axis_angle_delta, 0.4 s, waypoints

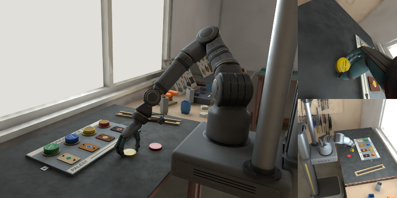R 382 88 13, 0 0 -100, 44 90 0, 48, tips 13 8 105, 18 69 105, 4 69 105. Base. Camera -66 758 453, 46 -84 -28, -87 -49 2

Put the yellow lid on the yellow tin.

position: 0.7 -0.1 3.3; gripper: 3.3; thumb: 0.0 0.7 0.0; index: 0.0 -0.6 0.0; middle: 0.0 -0.3 0.0
base: 0.0 0.0 0.0
